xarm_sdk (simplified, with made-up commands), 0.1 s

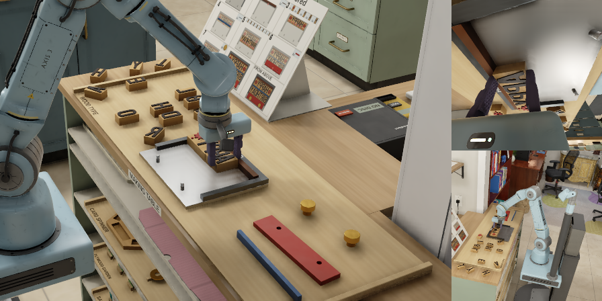R 448 -134 43, 1 0 -100, -100 0 -1, 50. Camera -199 -1320 860, 43 75 -51, 88 -48 3
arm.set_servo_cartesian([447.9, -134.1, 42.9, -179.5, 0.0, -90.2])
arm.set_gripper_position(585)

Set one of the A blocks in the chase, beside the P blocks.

arm.set_servo_cartesian([448.0, -134.0, 43.0, -179.5, 0.0, -90.2])
arm.set_gripper_position(704)
